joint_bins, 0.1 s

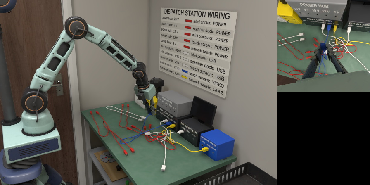R joints 10 28 -1 104 28 31 -56, 607 -42 150, 37 17 -92, 40 -92 -1, 20. Torso joints 341. Base. Camera -63 -1112 730, 45 82 -35, 88 -48 1

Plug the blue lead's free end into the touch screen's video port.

128 135 121 120 128 127 139 0 128 128 128 128
